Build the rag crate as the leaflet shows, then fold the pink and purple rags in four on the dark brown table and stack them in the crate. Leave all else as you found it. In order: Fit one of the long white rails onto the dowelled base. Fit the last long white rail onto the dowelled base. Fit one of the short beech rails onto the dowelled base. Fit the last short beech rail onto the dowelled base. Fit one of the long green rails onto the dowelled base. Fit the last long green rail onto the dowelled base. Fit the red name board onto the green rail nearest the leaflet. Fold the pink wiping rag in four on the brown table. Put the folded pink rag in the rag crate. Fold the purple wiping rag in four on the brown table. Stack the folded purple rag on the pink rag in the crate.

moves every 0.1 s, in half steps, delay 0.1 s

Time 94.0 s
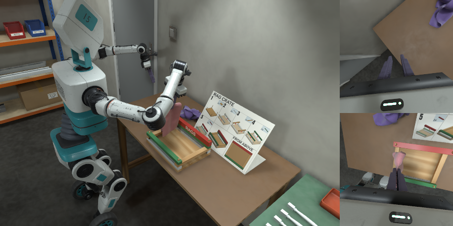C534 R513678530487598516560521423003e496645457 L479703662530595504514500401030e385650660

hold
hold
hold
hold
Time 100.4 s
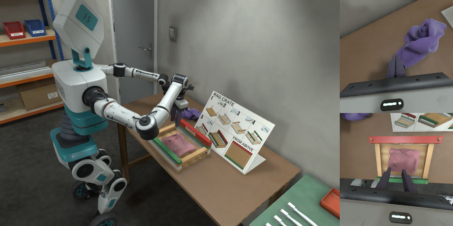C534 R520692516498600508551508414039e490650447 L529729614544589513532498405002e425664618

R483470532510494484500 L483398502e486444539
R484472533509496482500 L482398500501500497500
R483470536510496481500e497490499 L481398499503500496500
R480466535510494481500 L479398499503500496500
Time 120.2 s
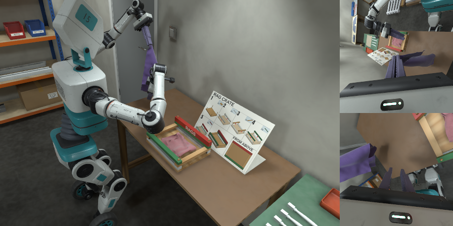C534 R482676558477584549484546413030e495649456 L478616609533571438429562533002e405622640

hold
hold
hold
hold
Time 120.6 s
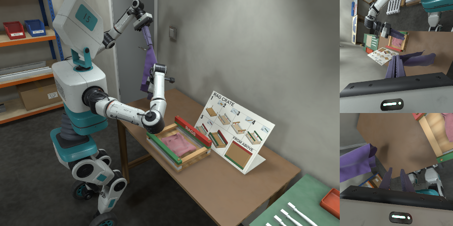C534 R482676558477584549484546413030e495649456 L478616609533571438429562533002e405622640

hold
L500500500494488510500
L500500500487474523500
L500500500480460535500
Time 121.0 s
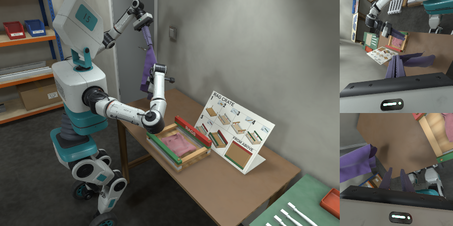C534 R482676558477584549484546413030e495649456 L478616609534571438423559526002e405622640

L500500500476450544500
L500500500472442551500
L500500500471438556500
L500500500470436559500e491490500
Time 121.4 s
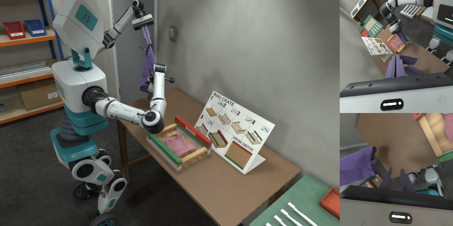C534 R482676558477584549484546413030e495649456 L478616608534571438407535490002e404622641

L500500500470434559500
L500500500469434557500
L500498500469436557500
L500500500471440553500
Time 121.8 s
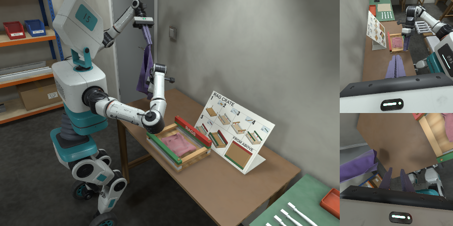C534 R482676558477584549484546413030e495649456 L478616609534571438424482438002e403621641

L499500498474446550500
L498500501477454542500
L500500500481462533500
L500500500487472523500
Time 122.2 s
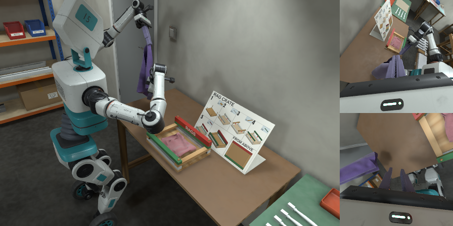C534 R482676558477584549484546413030e495649456 L478615609533571437464448422002e403620641

L500500500492482515500
L500500500496492509500
hold
L500500500500500500500
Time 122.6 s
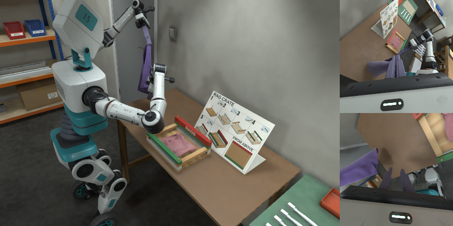C534 R482676558477584549484546413030e495649456 L478616609533571437478441422002e402620641

hold
hold
hold
hold
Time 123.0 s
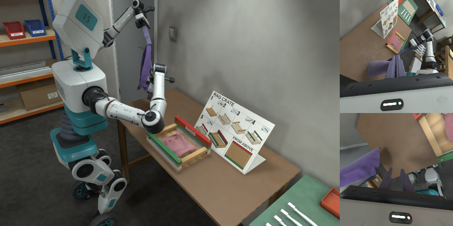C534 R482676558477584549484546413030e495649456 L478616609533571438478441422002e402620641

hold
hold
hold
hold
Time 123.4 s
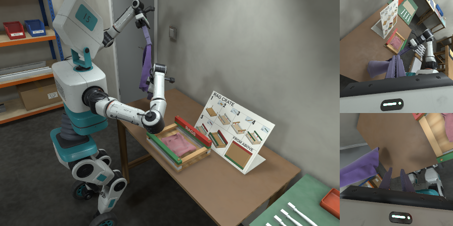C534 R482676558477584549484546413030e495649456 L478616609533571438478441422002e402620641

hold
hold
hold
hold
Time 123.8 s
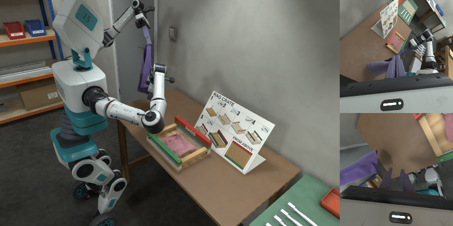C534 R482676558477584549484546413030e495649456 L478616609533571438478441422002e402620641

hold
hold
hold
hold
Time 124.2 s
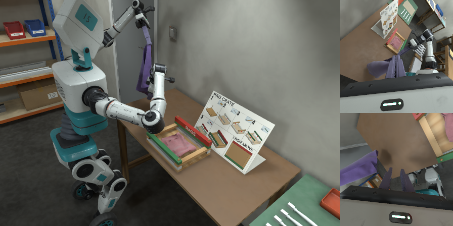C534 R482676558477584549484546413030e495649456 L478616609533571438478441422002e402620641

hold
hold
hold
hold
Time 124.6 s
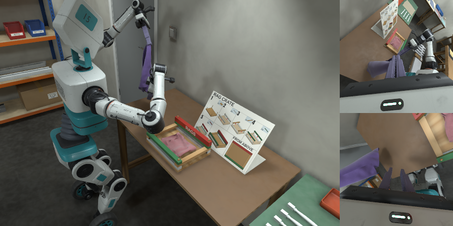C534 R482676558477584549484546413030e495649456 L478616609533571438478441422002e402620641

hold
hold
hold
hold
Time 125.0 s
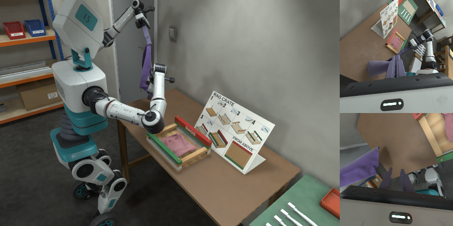C534 R482676558477584549484546413030e495649456 L478616609533571438478441422002e402620641

hold
hold
hold
hold
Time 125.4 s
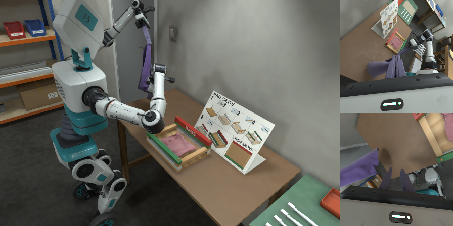C534 R482676558477584549484546413030e495649456 L478616609533571438478441422002e402620641

hold
hold
hold
hold
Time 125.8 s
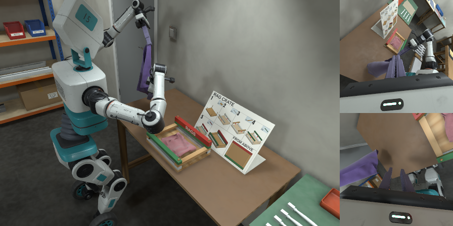C534 R482676558477584549484546413030e495649456 L478616609533571438478441422002e402620641

hold
hold
hold
hold
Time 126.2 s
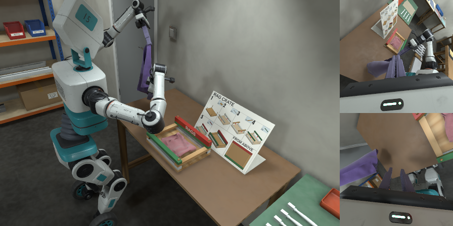C534 R482676558477584549484546413030e495649456 L478616609533571438478441422002e402620641

hold
hold
hold
hold
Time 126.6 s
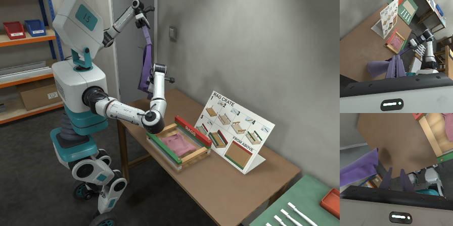C534 R482676558477584549484546413030e495649456 L478616609533571438478441422002e402620641

hold
hold
hold
hold
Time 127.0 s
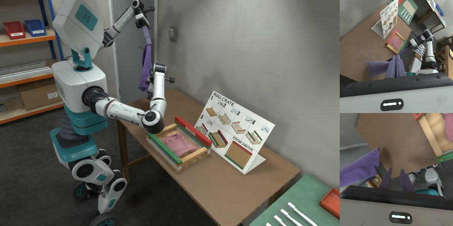C534 R482676558477584549484546413030e495649456 L478616609533571438478441422002e402620641

hold
hold
hold
hold
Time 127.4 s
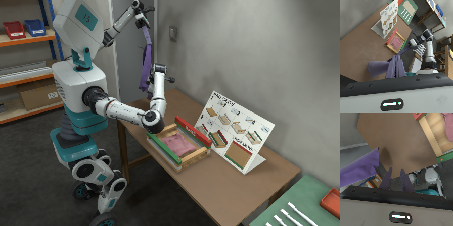C534 R482676558477584549484546413030e495649456 L478616609533571438478441422002e402620641

hold
hold
hold
hold
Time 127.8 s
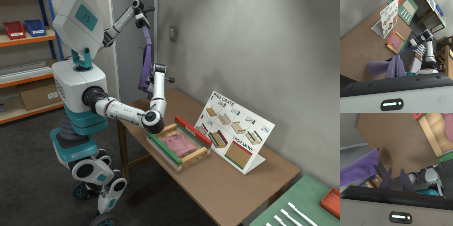C534 R482676558477584549484546413030e495649456 L478616609533571438478441422002e402620641

hold
hold
R502498499501502502504
R508492503500506513500
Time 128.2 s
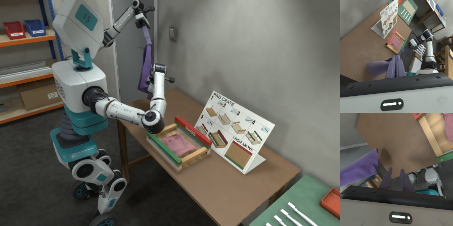C534 R482676558477584549484546413030e495649456 L478616609533571438478441422002e402620641

R514488506500510525500
R516486510500512530500
R516486510501514531500
R514486510501514531500
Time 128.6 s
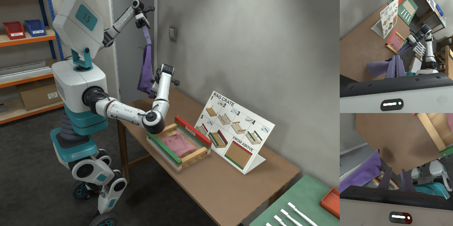C534 R485673559466579551469542415034e496649456 L478616609533571438478441422002e402620641

R515486512501512531500
R516488514501512531500
R515490515500514530500
R515490515500514530500e505502506
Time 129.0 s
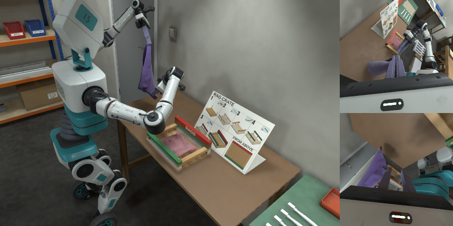C534 R488671562453569555452532419034e497651458 L478616609533571438478441422002e402620641

R515490517501514531500e505502506
R515490519501514531500
R515492519500514530504
R515494519500512530500
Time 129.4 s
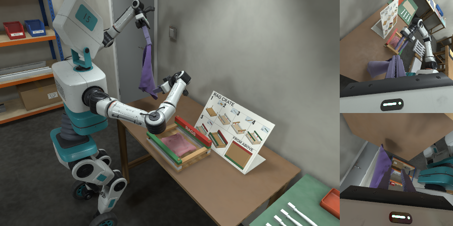C534 R491668565445557560438519424034e498652460 L478616609533571438478441422002e402620641

R516494521501512531500
R515494524501514531500
R512496523499514528505
R506498512499508516500
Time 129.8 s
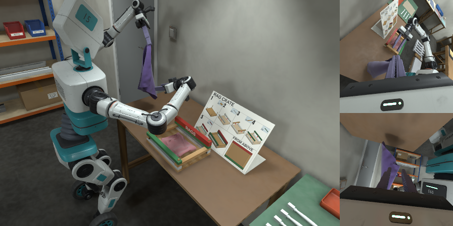C534 R495667570439544566428503431039e499655463 L478616609533571438478441422002e402620641

R502498504501504506497
R500500500
hold
R500500500
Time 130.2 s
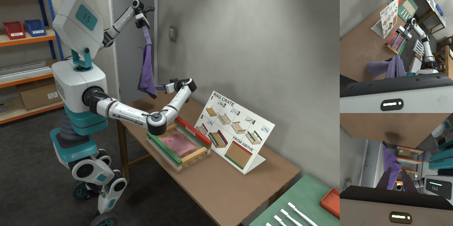C534 R495667571439540568426499433039e499656463 L478616609533571438478441422002e402620641

hold
hold
hold
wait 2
R498500501
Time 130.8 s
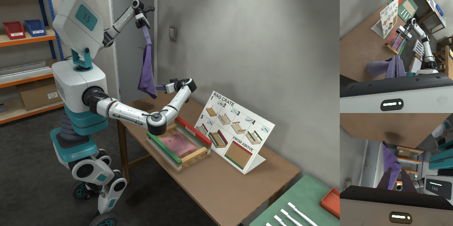C534 R495667571439541568426500433036e499656463 L478616609533571438478441422002e402620641

hold
hold
hold
hold
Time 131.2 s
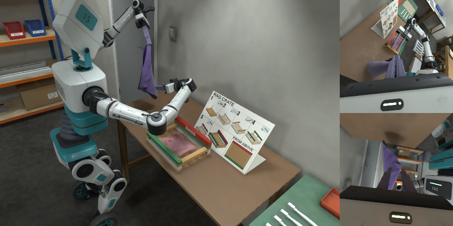C534 R495667571439541568426500433036e499656463 L478616609533571438478441422002e402620641

hold
hold
hold
hold
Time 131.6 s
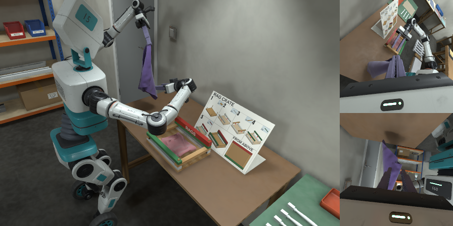C534 R495667571439541568426500433036e499656463 L478616609533571438478441422002e402620641

hold
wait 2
R488498495499484498500 L488500490500506500500
R477498491500470496503 L475502479500514500500
R472498494499466494500 L472502476500516500500
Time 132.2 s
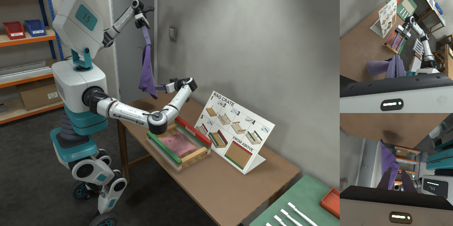C534 R493667571434541563431500427036e500656464 L476616607531571437476442423002e402621641

R470498498497468495500 L472502476500518500500e497502504
R468498499497468495495 L471502475500518500500
R468502499499466494494 L469502475498518501500
R467502501497466495500 L469502475499518503500e498502501
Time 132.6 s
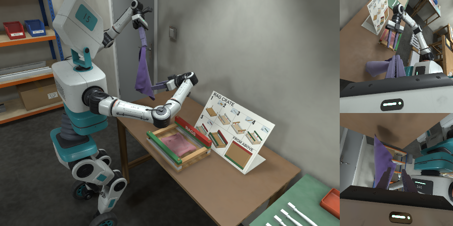C534 R487666570422545544451502413039e503656475 L470616602523571433466442426002e402622642

R463502503497466495504 L471502475501518502500e494496501
R462502504499466494500 L470502473500518500500e493500504
R461504507500468496500 L469502475500518500500
R458504511498468496500e501488558 L470502477500518500500
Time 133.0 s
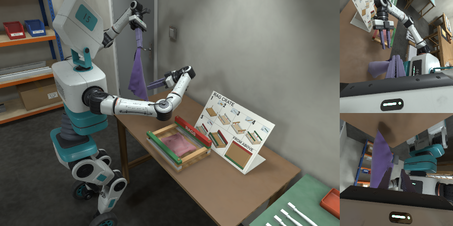C534 R480667570416549525472502404033e505654488 L464617597515571431457442431002e401622643

R456504511497466495500 L471502475498518501500
R457504513497466495500 L471502475498518501500
R456506516499468494497 L472502476500518500500
R453508518499468494507 L472502476500518500500
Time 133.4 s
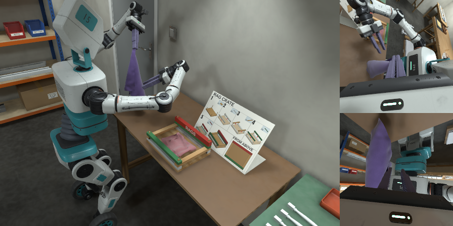C534 R471668573414552503497501400033e504652503 L458617591505571429449441437002e402624643

R455506517498470496500 L474502475500516500500
R472504512499482498500 L484502486500510500500
hold
hold
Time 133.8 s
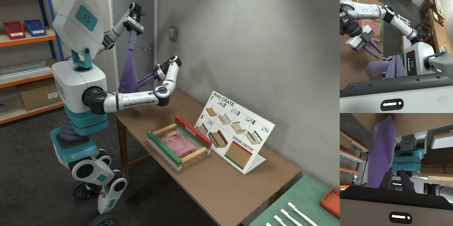C534 R462669576417554485518500402030e502651516 L452618587498571429442441443002e403625642

R499500498500500500500
R500500500
R500500500
hold
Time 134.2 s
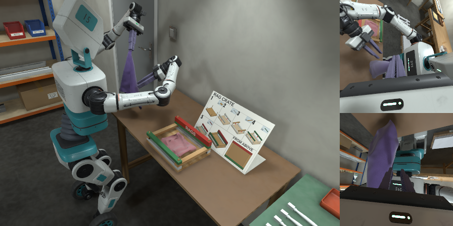C534 R462669576417554485518500402030e502651516 L452618587498571429442441443002e403625642

hold
hold
hold
hold
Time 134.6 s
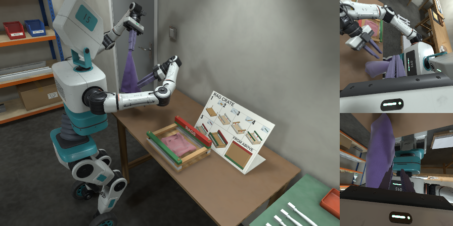C534 R462669576417554485518500402030e502651516 L453618587498571429442441443002e403625642

hold
hold
hold
hold
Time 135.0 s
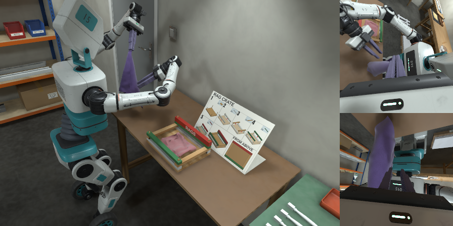C534 R462669576417554485518500402030e502651516 L453618587498571429442441443002e403625642

hold
hold
hold
hold
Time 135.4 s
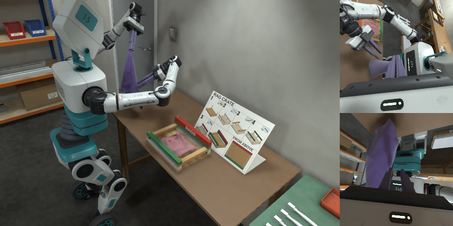C534 R462669576417554485518500402030e502651516 L453618587498571429442441443002e403625642

hold
hold
hold
hold
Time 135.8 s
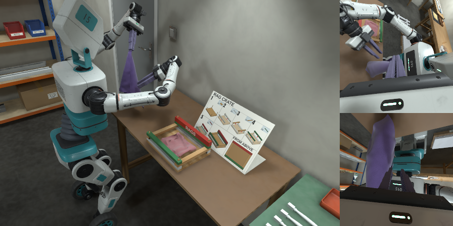C534 R462669576417554485518500402030e502651516 L453618587498571429442441443002e403625642

hold
hold
hold
hold
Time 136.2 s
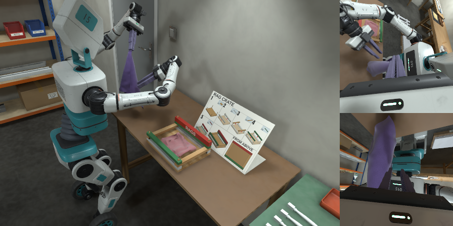C534 R462669576417554485518500402030e502651516 L453618587498571429442441443002e403625642

hold
hold
hold
hold
